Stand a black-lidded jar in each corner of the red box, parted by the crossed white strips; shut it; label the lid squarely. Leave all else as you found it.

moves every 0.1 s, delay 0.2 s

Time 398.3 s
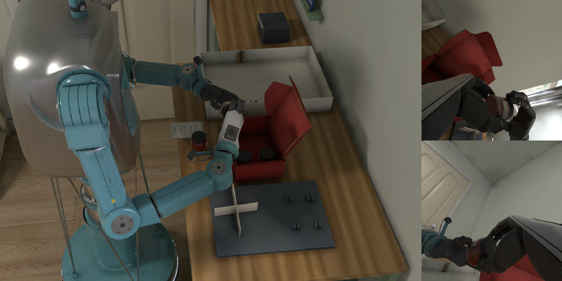C548 R517755508503542591537415538046t515513624i521574625m504574625e447763423 L515759517511473404406466498056t515489625i521418625m503419625e416766577

R500499499 L500501501
R501498497 L499501503
R503496492499500499500 L498503506
R505492485498500499500 L497505511502500500500
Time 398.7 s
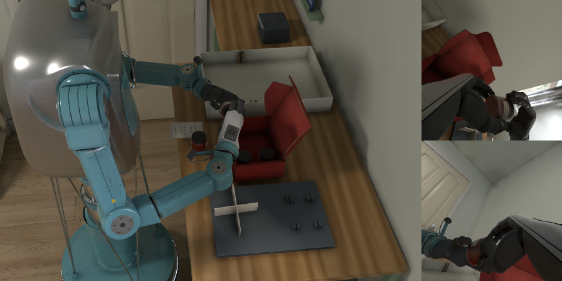C548 R517755508503542591537415538046t515513624i521574625m504574625e447763423 L515760517511473404406466498057t515490625i521418625m504417625e416766577

R509489475494501498500 L496507515505501500500
R513487466489501497500 L494507517510502499500
R516485459484501496500 L495506513515503498500
R519484454480501496500 L497503506520504498500
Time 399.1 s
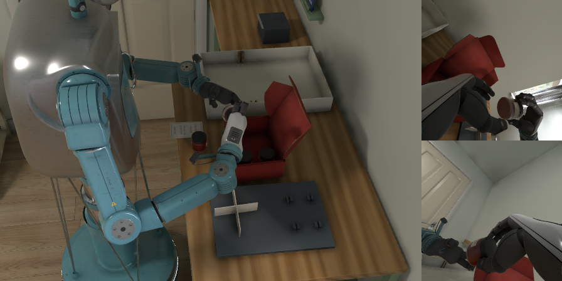C548 R521751498505549587535417545046t515513624i521574625m504574625e450759414 L513762523510480402406467497057t515490625i521418625m504417625e414765582

R520485451477502495500 L500500495524505498500
R520487451475502494500 L504498485526505498500
R520490451474502494500 L507500476527505498500
R520492451473502494500 L509503468528504497500
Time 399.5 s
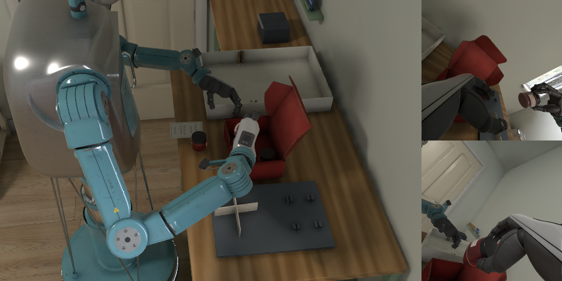C548 R530746476513576564530436571046t515513624i521574625m504574626e458745397 L513764520503517401404472493057t515490625i521418625m504417625e420761592

R520495452473502493500 L510507461528504497500
R519497453472502493500 L510511455527504497500
R517498456474502494500 L509515451527505498500e543496468
R516498460477502495500 L508518449527505498500e549488472
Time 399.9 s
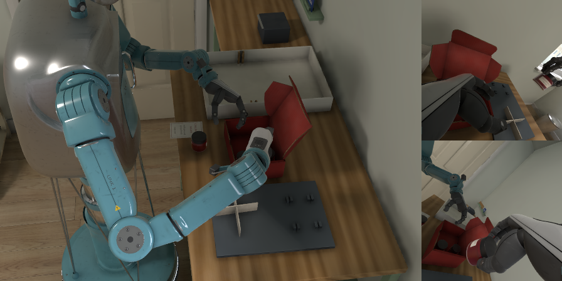C548 R538745457521591534527461588046t515513624i521574625m504574626e464730387 L517768506498549413403477489057t515490625i521417625m504417625e434762582

R513500469482502496500 L508521449527504497500e546486465
R508500479487501497500 L507523448527504497500e537486452
R504500488492500498500 L505525450525504498500e534483451
L504526455522504498500e536475459
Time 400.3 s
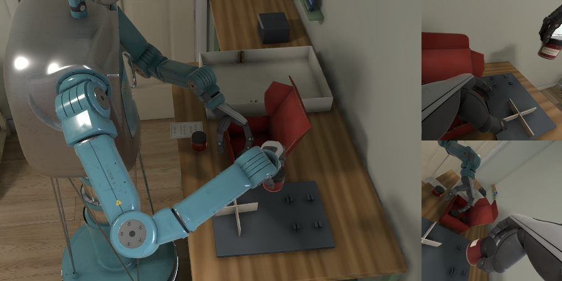C548 R544745442528596507527485595046t515513624i521574625m504574626e467723384 L520779483495581441402485488057t515490625i521417625m504417625e452757567

Rt500518497 L504527465518504498500e533473468
L504525474514503498500e526474473
L502521483510502499500e517481479
L502514490506501499500e510487486
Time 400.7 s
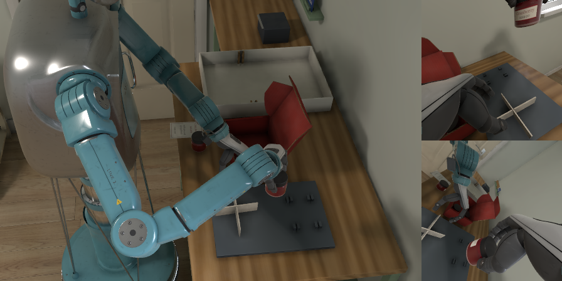C548 R544745442529596505527487595046t515513624i521574625m504574626e467722384 L522789471494592461401489490057t515490625i521417625m504417625e465747552

L501509495503500500500e505494493
Le502497497
R500499500
hold
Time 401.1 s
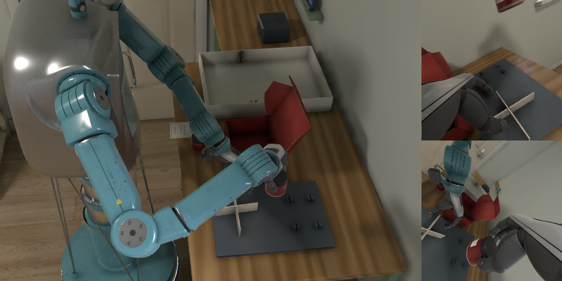C548 R544745442529596506527486595046t515513624i521574625m504574626e467722384 L523794469494594467401491490057t515490625i521417625m504417625e468744548

hold
L500503501t500497500i500503500m500503500
L500507501499500499500t500495500i500505500m500505500e502499503
L499513501t500495500i500505500m500505500e504498504
L500518501499501499500t500496500i500505500m500505500e504497503
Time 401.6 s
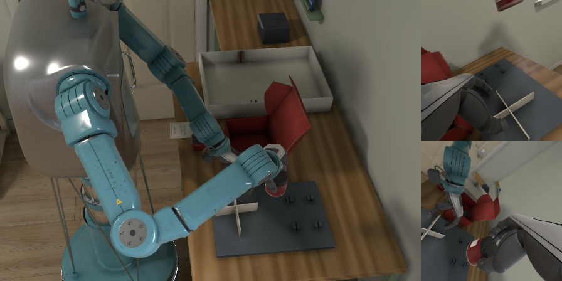C548 R544745442529596506527486595046t515513624i521574625m504574626e467722384 L523795469494594467401491490054t515488625i521419625m504419625e468743549

L500522501499501499500t500496500i500505500m500505500e502498500
L500521501t500496500i500505500m500505500e499500498
L499517500500500499500t500496500i500505500m500505500e497502496
L499512500t500495500i500505500m500505500
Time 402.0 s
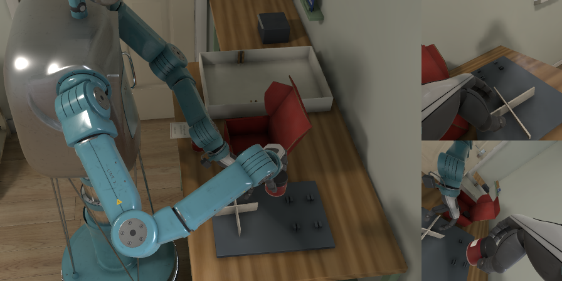C548 R544745442529596506527486595046t515513624i521574625m504574626e467722384 L523802469496594465401492491042t515483625i521426625m504425625e469743549

L500507500t500495500i500505500m500505500
Lt500495500i500505500m500505500
Lt500495500i500505500m500505500
Lt500495500i500505500m500505500
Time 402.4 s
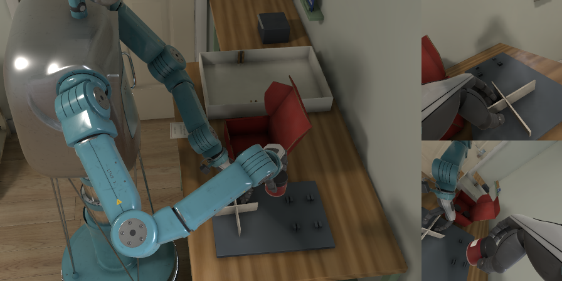C548 R544745442529596506527486595046t515513624i521574625m504574626e467722384 L522807469496594466401493491031t515477625i521432625m504431625e468743548

Lt500495500i500505500m500505500
Lt500494500i500505500m500505500
Lt500494500i500505500m500505500
Lt500494500i500505500m500505500
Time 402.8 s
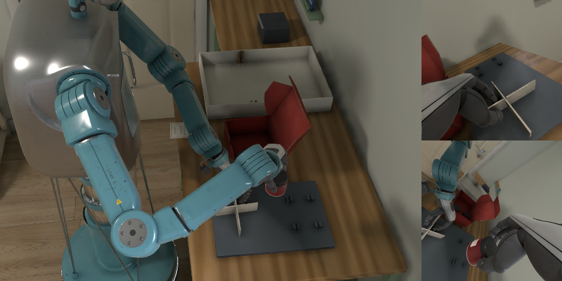C548 R544745442529596506527486595046t515513624i521574625m504574626e467722384 L522807469496594466401493491018t515472625i521438625m504438625e468743548

Lt500494500i500505500m500505500
Lt500494500i500505500m500506500
Lt500494500i500506500m500506500
Lt500494500
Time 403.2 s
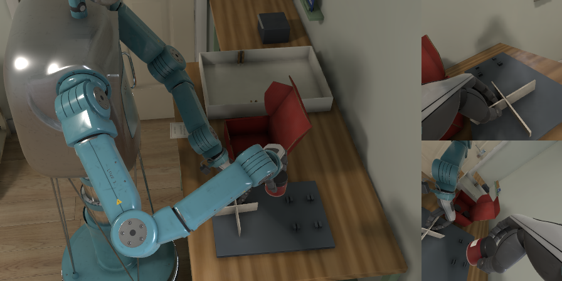C548 R544745442529596506527486595046t515513624i521574625m504574626e467722384 L522807469496594466401493491005t516464625i521444626m504444626e468743548

Lt500496499i500502499m500501499
Lt500491496i500505497m500502498
L500500500t501486494i499508496m500504497
L500498500
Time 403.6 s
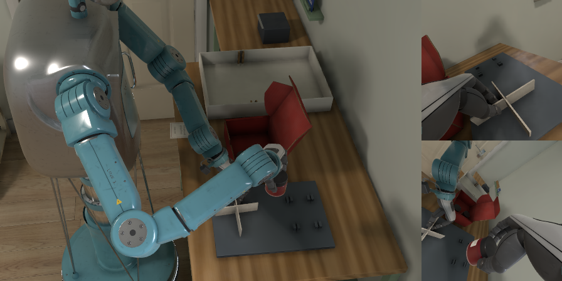C548 R544745442529596506527486595046t515513624i521574625m504574626e467722384 L522806469496594466401493491000t516462625i521447626m504447626e468743548

L500492500t501487495i499509497m500505498
L500486500
L500476501
L499468504e511492513
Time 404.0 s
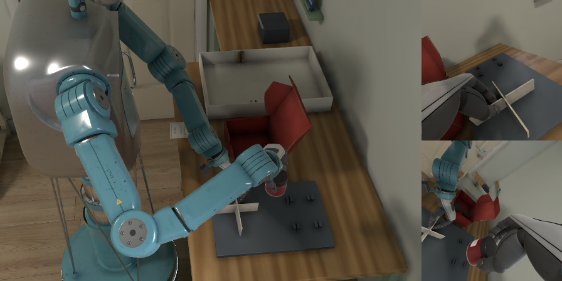C548 R544745442529596506527486595046t515513624i521574625m504574626e467722384 L522804469497594466401493491000t515460624i520447626m504447625e469743549

L499462510e518484521
L500461518e519482527
L502466529500499500500e514486534
L504473539e508491539
